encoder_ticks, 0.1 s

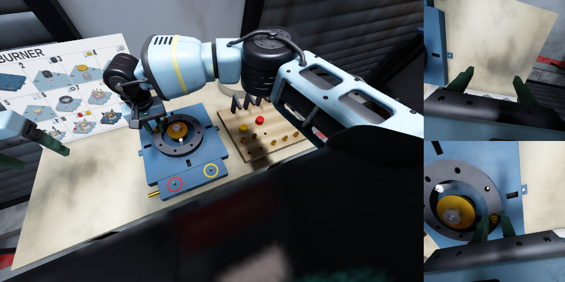R joints 120 1 -99 70 -85 82 -111, 538 45 44, -1 0 -100, 1 100 0, 26. L joints 126 59 -89 110 96 -95 51, 479 303 137, 0 0 -100, 1 100 0, 87. Torso joints 384. Base. Head -22 58. Camera 187 -26 447, 49 -20 -85, -37 -93 0
3413,2058,921,2846,1076,2984,786,26,3477,2720,1034,3296,3139,965,2623,87,384,0,0,2048,1798,2707

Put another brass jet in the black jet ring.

3444,2067,942,2859,1096,3014,790,26,3477,2720,1034,3297,3139,965,2624,87,384,0,0,2048,1799,2707
